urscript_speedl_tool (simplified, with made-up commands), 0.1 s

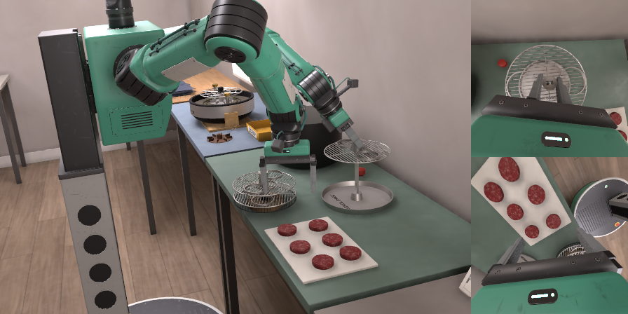R 95 536 1218, 1 100 -1, -99 1 14, 110. L 312 493 1410, 57 82 3, 4 1 -100, 27. Base. Camera 677, -3 34 94, 100 8 0

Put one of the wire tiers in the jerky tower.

right: speedl(in_tool([0.000, 0.000, 0.000, 0.00, 0.00, 0.00]), a=5)
right: rq_move(0)
left: speedl(in_tool([-0.034, -0.002, 0.048, 0.00, 0.00, 0.00]), a=5)
left: rq_move(214)
set_base([0.000, 0.000, 0.00])
